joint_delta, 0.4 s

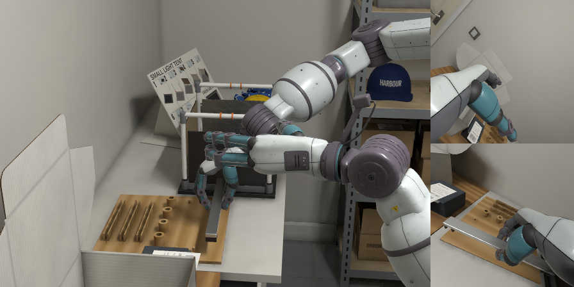R joints 66 68 -81 102 41 -41 66, 678 -387 862, 3 15 -99, 99 -14 1, 23, tips 22 35 153, 34 78 154, 9 79 154. L joints 26 21 -3 133 40 -58 87, 634 106 1260, 38 -92 -9, -92 -39 6, 119, tips 21 13 152, 30 -130 154, 6 -130 154. Torso joints 547. Base. Camera 723 1174 1685, -3 -92 -38, -100 3 -1

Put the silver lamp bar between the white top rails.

R585544515566600422445485t502517495i499491497m500492497 L501500500501500499501500t500500500 B500500500
